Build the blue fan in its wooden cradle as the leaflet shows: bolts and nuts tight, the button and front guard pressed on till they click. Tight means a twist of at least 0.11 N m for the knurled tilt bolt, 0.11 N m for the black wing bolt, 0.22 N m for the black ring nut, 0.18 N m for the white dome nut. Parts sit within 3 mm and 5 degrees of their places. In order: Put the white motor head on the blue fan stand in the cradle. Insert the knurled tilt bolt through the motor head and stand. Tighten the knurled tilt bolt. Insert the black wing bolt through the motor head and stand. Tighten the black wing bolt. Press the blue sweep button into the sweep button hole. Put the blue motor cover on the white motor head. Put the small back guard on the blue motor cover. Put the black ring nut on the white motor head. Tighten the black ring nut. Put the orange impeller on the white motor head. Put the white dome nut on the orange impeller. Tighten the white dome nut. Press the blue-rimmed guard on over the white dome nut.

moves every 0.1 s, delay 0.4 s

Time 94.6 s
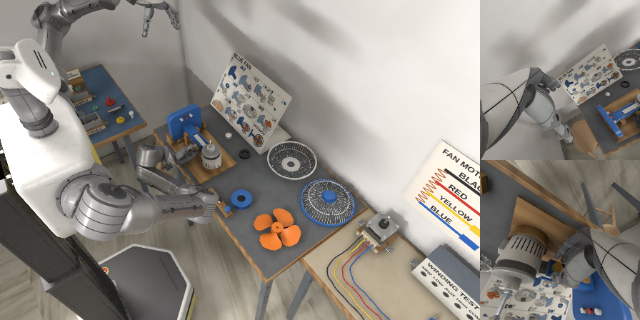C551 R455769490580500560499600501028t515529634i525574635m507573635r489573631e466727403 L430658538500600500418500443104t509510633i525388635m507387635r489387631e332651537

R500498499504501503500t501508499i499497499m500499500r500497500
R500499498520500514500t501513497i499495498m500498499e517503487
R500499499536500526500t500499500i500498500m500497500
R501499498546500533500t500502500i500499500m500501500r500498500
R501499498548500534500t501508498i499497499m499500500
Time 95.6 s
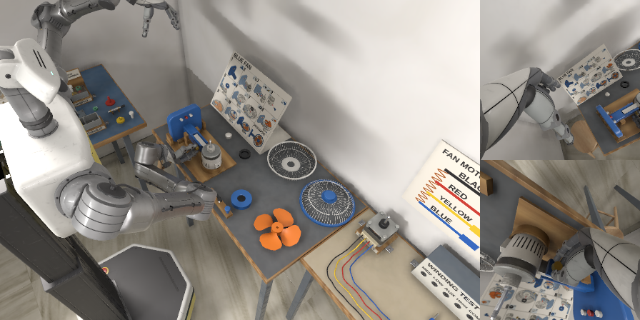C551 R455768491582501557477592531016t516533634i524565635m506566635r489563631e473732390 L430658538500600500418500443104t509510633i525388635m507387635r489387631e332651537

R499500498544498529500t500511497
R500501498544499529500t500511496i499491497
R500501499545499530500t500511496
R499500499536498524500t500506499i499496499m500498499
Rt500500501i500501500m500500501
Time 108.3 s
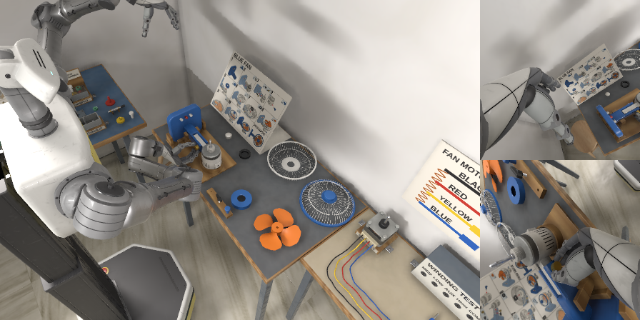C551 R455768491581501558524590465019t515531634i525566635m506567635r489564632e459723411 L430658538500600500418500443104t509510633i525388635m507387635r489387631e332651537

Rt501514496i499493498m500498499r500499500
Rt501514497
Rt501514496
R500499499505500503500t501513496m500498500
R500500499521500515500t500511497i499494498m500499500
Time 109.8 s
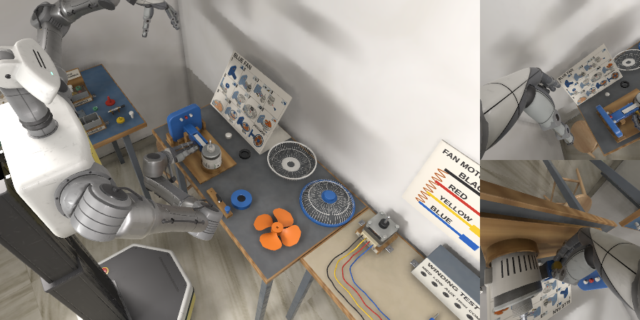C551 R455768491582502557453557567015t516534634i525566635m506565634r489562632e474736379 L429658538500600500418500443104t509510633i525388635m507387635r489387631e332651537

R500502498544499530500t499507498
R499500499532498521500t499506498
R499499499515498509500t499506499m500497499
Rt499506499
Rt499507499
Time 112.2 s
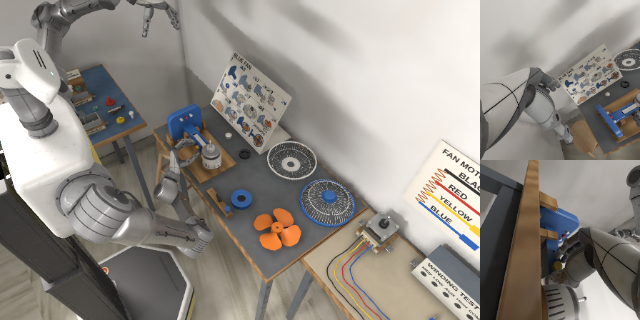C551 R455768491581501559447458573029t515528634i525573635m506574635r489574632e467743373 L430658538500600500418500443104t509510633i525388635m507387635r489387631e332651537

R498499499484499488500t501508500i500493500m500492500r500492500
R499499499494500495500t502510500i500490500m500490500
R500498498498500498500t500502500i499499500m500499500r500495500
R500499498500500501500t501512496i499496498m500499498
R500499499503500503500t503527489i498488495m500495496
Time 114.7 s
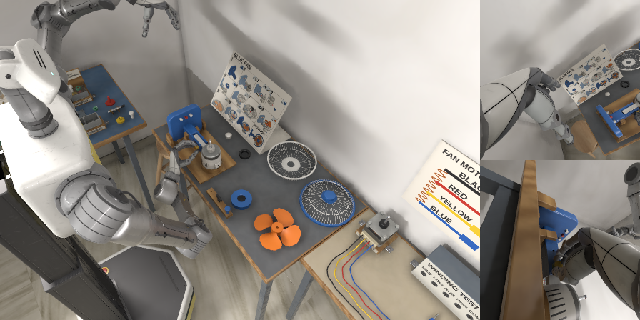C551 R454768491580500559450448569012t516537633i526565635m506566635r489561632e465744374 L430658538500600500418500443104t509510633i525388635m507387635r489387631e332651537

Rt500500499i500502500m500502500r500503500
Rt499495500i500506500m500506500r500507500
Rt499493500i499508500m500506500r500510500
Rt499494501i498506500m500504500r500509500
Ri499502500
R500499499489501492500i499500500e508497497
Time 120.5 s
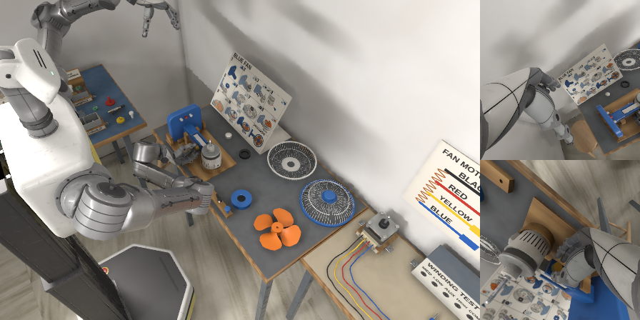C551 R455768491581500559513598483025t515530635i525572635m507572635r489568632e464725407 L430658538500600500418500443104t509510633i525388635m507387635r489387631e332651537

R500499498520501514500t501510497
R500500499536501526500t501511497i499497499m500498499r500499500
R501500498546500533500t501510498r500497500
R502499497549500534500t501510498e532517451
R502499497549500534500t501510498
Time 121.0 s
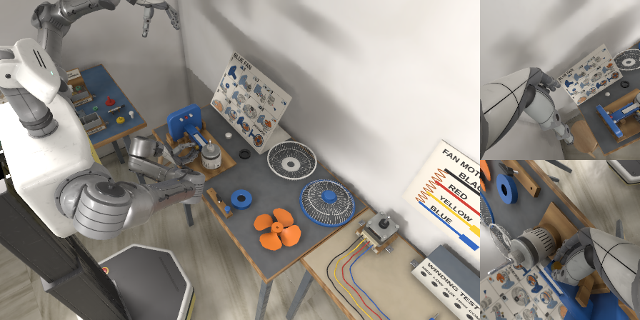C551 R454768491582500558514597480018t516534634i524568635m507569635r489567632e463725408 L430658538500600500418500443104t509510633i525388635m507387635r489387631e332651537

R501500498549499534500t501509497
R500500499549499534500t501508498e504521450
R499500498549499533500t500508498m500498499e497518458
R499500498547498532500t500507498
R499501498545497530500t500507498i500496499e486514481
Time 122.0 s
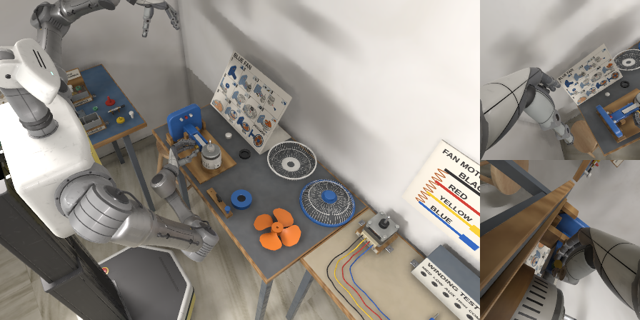C551 R455768490582502557444479580015t516536634i525568635m507568634r489564632e469743370 L430658538500600500418500443104t509510633i525388635m507387635r489387631e332651537

hold
R499499499500500500500t500506499i499497499
Rt500503500i499499500m500499500
Rt500500499i500501500m500501500
Rt500500499r500501500
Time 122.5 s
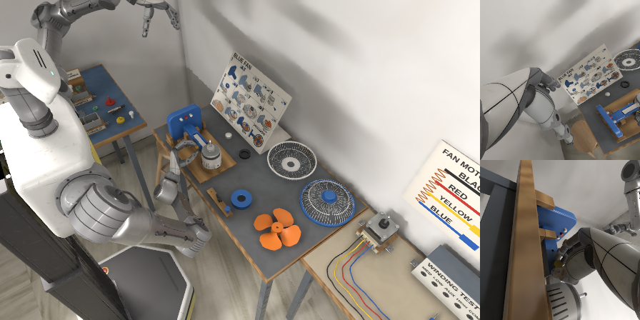C551 R455768491581500559451444567015t516536634i525567635m507568634r489564632e465743375 L430658538500600500418500443104t509510633i525388635m507387635r489387631e332651537

R500499498t500500499m500501500
Rt500499500i500501500m500502500r500502500
Rt500498500i500502500m500503500r500503500
R500499499t499496500i500505500m500504500r500505500
Rt499495500i500504500r500505500
Rr500507500
hold
R500499499488500492500
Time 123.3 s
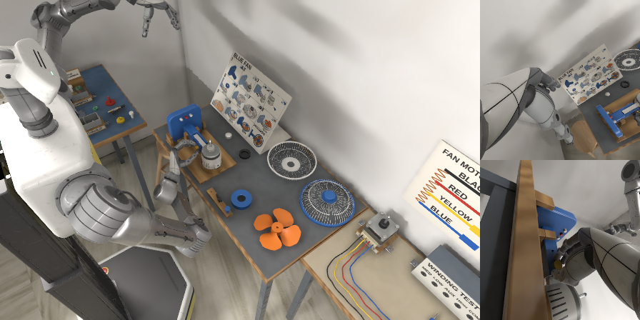C551 R454768490581500559451444567021t516533634i525570635m507571634r489567632e465744375 L430658538500600500418500443104t509510633i525388635m507387635r489387631e332651537

R500499499472501480500m500501501e516496487
R500499498463500473500
R500498498461499471500t500499500i500501500r500499500e508499488
R499498498469499478500t500503500i500497500m500497500r500495500e506498496
R498498499483499488500t501506500i500494500m500493500r500492500
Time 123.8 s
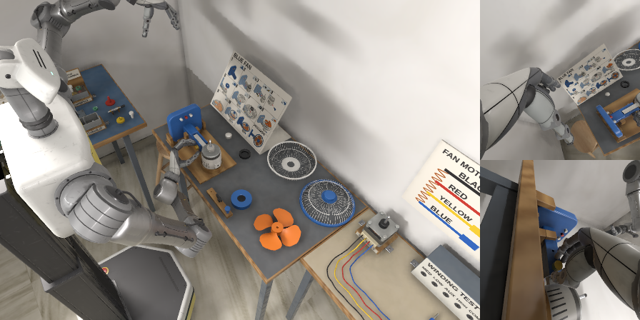C551 R455768491581501559448456573028t515529634i525573635m507573635r489574632e468743372 L430658539500600500418500443104t509510633i525388635m507387635r489387631e332651537

R499499499493500495500t501509501i500490501m500490500r500490500
R500499499497500498500t501505501i500495501m500499500r500496500
R500499498500500500500t501509497i499495498m500498498r500497500
R500499498504500502500t502525489i498489494m499494496
R500499499505500503500t503527489i498487494m499491497
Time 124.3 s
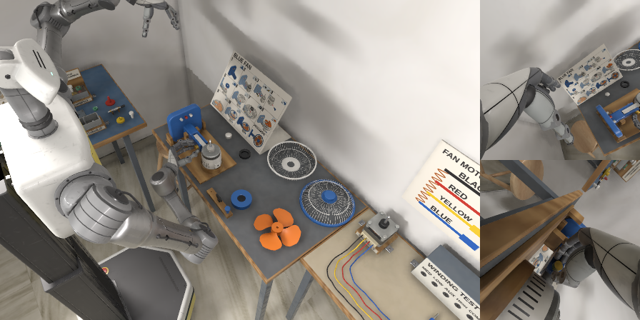C551 R454768491581501559442517580020t516532634i525569635m507569635r489568632e470742369 L429658538500600500418500443104t509510633i525388635m507387635r489387631e332651537

R500499499505500504500t502524490
R499499499509500506500t502526489i497485495m500490497r500498500
R499499499515500510500t503530487i497483494m500489496
R499499499519500514500t503533484i497481492m500488495
R499499499521500515500t504535482i497480491m500487494
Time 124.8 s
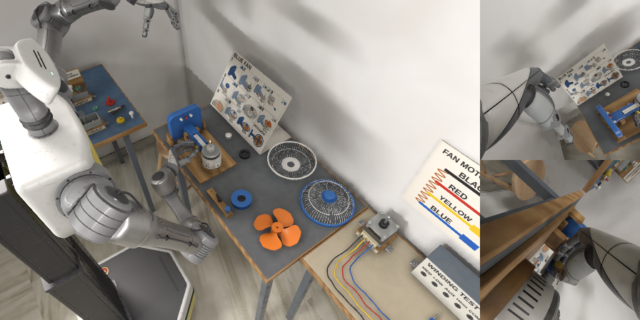C551 R455768490581501559442514580013t516537633i525565634m506567635r489564632e470743369 L430658538500600500418500443104t509510633i525388635m507387635r489387631e332651537

R500498499521500515500t502528488i497486494m500489495
R499498499522500515500t502527488m499488495
R499497499522500515500t502530486i496485494m499485494e491499515
R499498499521500515500t502526489i497489496m499485494
R500497498516500512500t502529487i497488495m499483493
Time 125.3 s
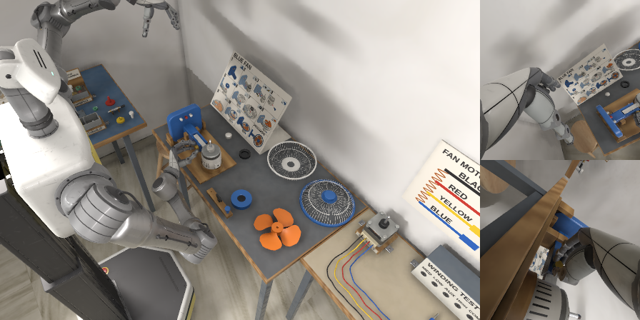C551 R455768490581501559443479579011t517538633i526563634m507568635r489562632e469743370 L430658538500600500418500443104t509510633i525388635m507387635r489387631e332651537

R500497497508501506500t503532484i498487494m499482492
Rt502531484m499481491
Rt502532484i498486494m499478491r500498500
R500498498500500500500t502532484i497488495
Rt502532484m499477490
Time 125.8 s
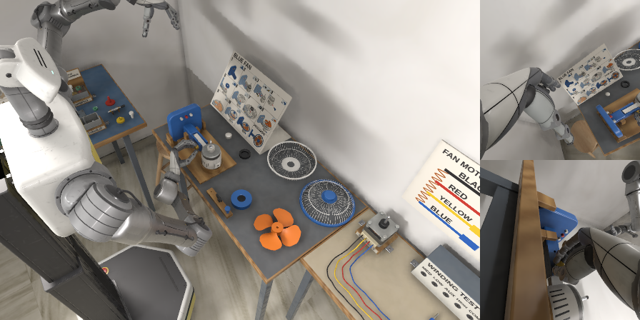C551 R454769491580500560451442566008t517541632i524560633m507570636r489562632e464743376 L429658539500600500418500443104t509510633i525388635m507387635r489387631e332651537

Rt502533483m499477490r500499500
Rt502533484
Rt502533483
R500499498500500500500t502533483m497476489
Rt502533483
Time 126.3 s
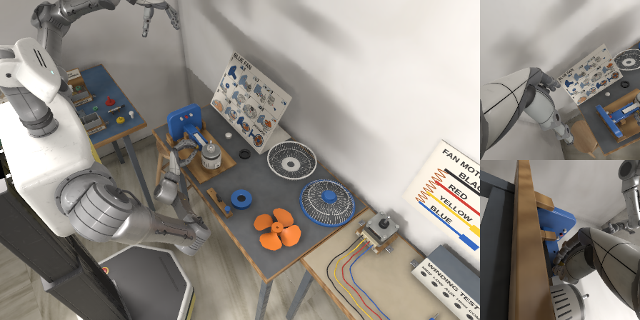C551 R454769491580500560452442565007t517541632i524558633m508570636r489560632e464743376 L430658538500600500418500443104t509510633i525388635m507387635r489387631e332651537

Rt501533483m496476489
Rt501533484i499489496
Rt500522491i499493498m497484494
R501495497498501499500t500504499i500502501m501495499
R502494496492502494500t500498500i500505501m504500500
R503496496476502482500t500498500r500501500
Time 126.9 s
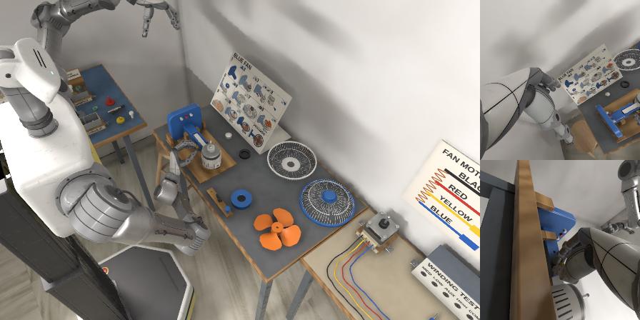C551 R454769491580500560451441565005t517542632i523557633m508570636r489560632e464743376 L430658538500600500418500443104t509510633i525388635m507387635r489387631e332651537

R503496497462501472500t500498500i500504501m502500499r500502500e517497480
R502495497456500468500t500499500i500503501m501500499e523490493
R501496499455500468500t500497499i500505500m501503499r500504500e528479515
R501497500454500467500t498490500i500511501m499506499r500510500e523477529
R499499500452499467500t498488501i500513501m498505500r500510500
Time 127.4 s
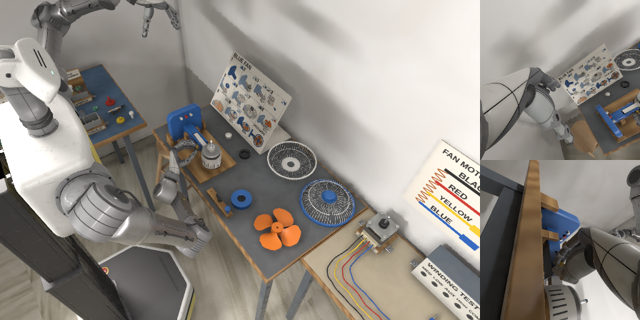C551 R454769491581500558445466577009t517539633i524558633m510572637r489560632e468743371 L429658539500600500418500443104t509510633i525388635m507387635r489387631e332651537

R498500499451500467500i500513501m497504500r500510500e501479543
R498500499451500467500t499497501i500506501m497502500r500505500
R498499499452501467500i501500501m498500500
R498500499452501467500t500503500i501500500m499498500r500496500
R498499498452502467500t501506500i500496500m500494500r500492500
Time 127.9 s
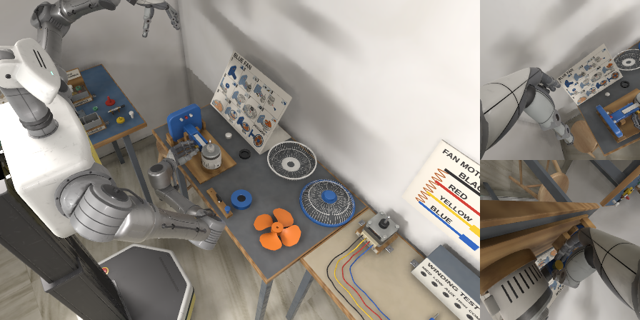C551 R455768491581500559454561564030t515528633i524573635m509577635r489571632e477733384 L430658538500600500418500443104t509510633i525388635m507387635r489387631e332651537

R498499498456502470500t501509500i500494500m500491500r500490500
R498498498471502481500t502510500i500490500m500490500r500494500
R499499499487501492500t500501500i500489500m500489500r500495499
R500500498498501499500t499496500i500494500m500495500
R500500498506501505500i500495500m500500499
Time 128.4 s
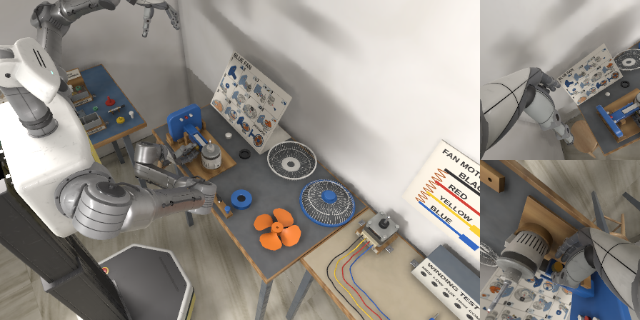C551 R455768491581499559508599490027t515530634i525575635m506573635r489569632e464723408 L430658539500600500418500443104t509510633i525388635m507387635r489387631e332650537

R500499499523501517500t501507499i500499499m500500499r500497500
R500499499538500528500t501512498i499496498m500498499
R500499498547500534500t501512497
R501499498548500534500t501510497i499495498m500497499e529517451
R500499498548499534500t501509498i499496499
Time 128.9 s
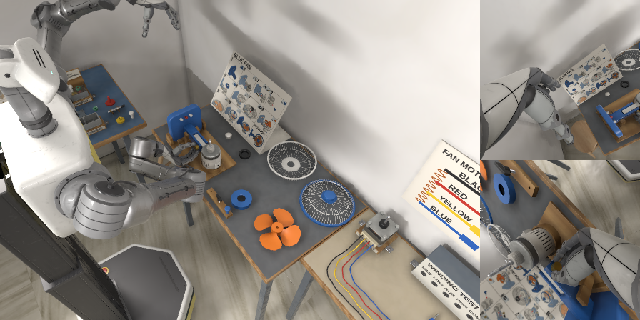C551 R455768491582500558515597479018t515530634i525564636m506565635r489562631e464724408 L430658538500600500418500443104t509510633i525388635m507387635r489387631e332650537

R500499499549499534500t500508498m500495498e513520449
R500499499549499533500t500508498
R500498499549499532500t500507498m500495498e495519463
R500499498547498531500t500507498e488518472
R500500498545498530500t500507498i499496498m499495498
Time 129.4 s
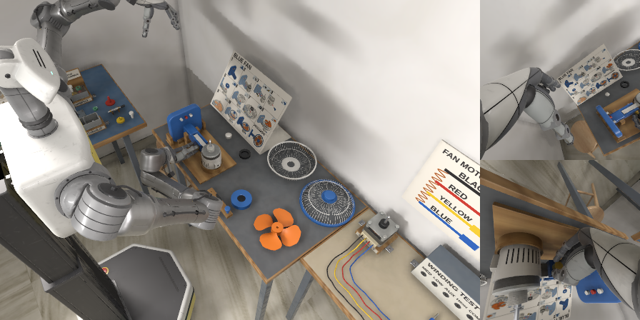C551 R455768491582502557460573555014t516534634i525564635m507567636r489560631e476734383 L430658538500600500418500443104t509510633i525388635m507387635r489387631e332651537

R500502497546498531500t500507498i499494498
R499500498546499531500t500507498
R499500498532498521500t500507498m500495498
R499498498514499508500t499506499m500493498
Rt499505499i499496499m500494498
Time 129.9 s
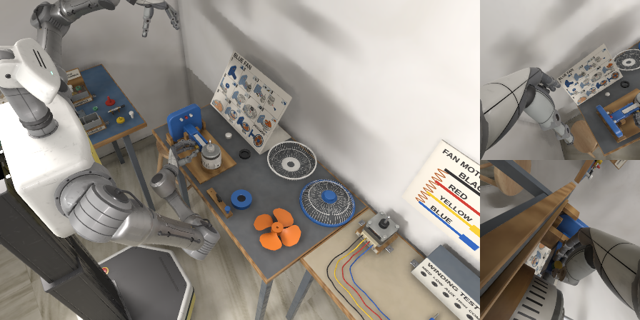C551 R455768491582502557444482581015t516535634i525566635m506566635r489560631e470742372 L429658538500600500418500443104t509510633i525388635m507387635r489387631e332651537

Rt499505499i499497499m500495498
Rt499505499m500496498
Rt500502500i500499500m500499500
Rt500499500i500499500m500501500
Ri500501500r500501500
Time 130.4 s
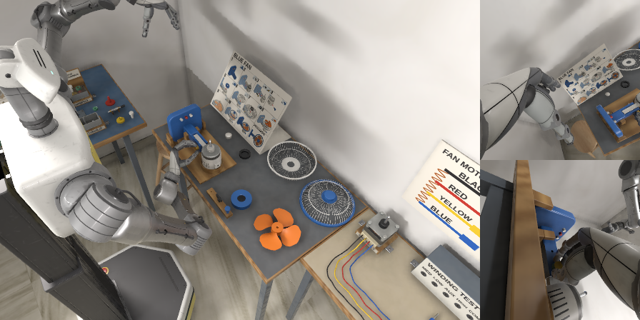C551 R454768491580500559452441565014t516534634i526565635m506565636r489560631e465743376 L430658538500600500418500443104t509510633i525388635m507387635r489387631e332651537

Rt500499500m500501500r500502500
Rt500499500i500501500m500501500
Rt500497500i500502500m500503500r500503500
Rt499494500i500507500m500507500r500508500
Rt499496500i499508500r500511500
Ri499505500r500510500
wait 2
R500499499499500499500
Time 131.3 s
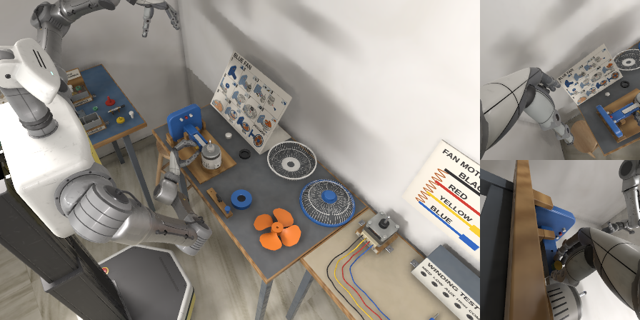C551 R454768490581500559452442566026t515529634i526571636m506572636r489566631e465743376 L430658538500600500418500443104t509510633i525388635m507387635r489387631e332651537

R500499499485500490500
R500500499470501478500e518495486
R500499498462500472500
R500499498461499472500t500502500i500498500m500498500e509499487
R499498498472499480500t501506500i500494500m500495500r500496500
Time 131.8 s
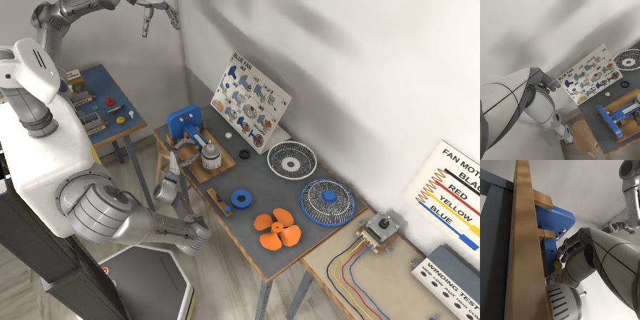C551 R454768491581500559451444567030t515528634i525574636m506574636r489574631e466743375 L430658538500600500418500443104t509510633i525388635m507387635r489387631e332651537

R498498499485499489500t501509500i500491500m500491500r500492500
R499499499494500496500t502510500i500494500m500490500r500490500
Rt501504500i500494500m500494500r500495500
R501499499501500501500t500505498i500497499m500498499r500495500
R501499499504500502500t502521492i498489496m500494496r500495500
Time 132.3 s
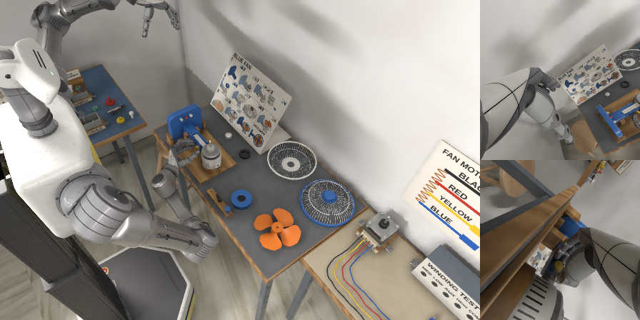C551 R455768490581501559442511580023t515531634i525570636m506571636r489572631e471742369 L430658538500600500418500443104t509510633i525388635m507387635r489387631e332651537

R501499499505500503500t504534485i497482492m500490494
R500499499505500504500t505539481i497479491m500487494
R499499499510500507500t505539481i497478491
R499499499516500511500t505538481i497478490m500486494
R500499499520500514500t504538481
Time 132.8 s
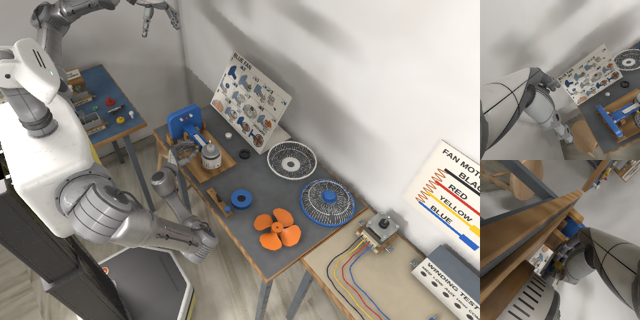C551 R455768490581501559442512580013t516536634i525565635m506566636r489561631e471742369 L430658538500600500418500443104t509510633i525388635m507387635r489387631e332651537

R500499499521500515500t504536482i495480491
R499499499521500515500t504534484i493485493
R499499500521500515500t504532485i493486494m498484493
R500497499522500515500t503529487i495487495
R500497499521500515500t503528488i496488495
